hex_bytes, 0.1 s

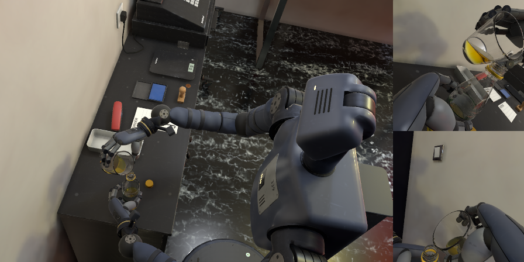R -114 1050 622, -27 69 -67, -80 -55 -25, 68, tips 15 6 124, 21 88 126, 4 89 125, -13 89 122, -28 88 109. L -73 1179 597, 36 35 87, 92 0 -38, 52, tips 16 -12 124, 24 -78 125, 7 -79 125, -10 -43 56, -22 -42 51. Camera 1281, 11 80 60, 99 -14 0

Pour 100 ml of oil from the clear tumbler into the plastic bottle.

8008008008008008007248008008008008008008008008008008008008008008008008008008008008009D5800800800800800800800800800800800800800800800
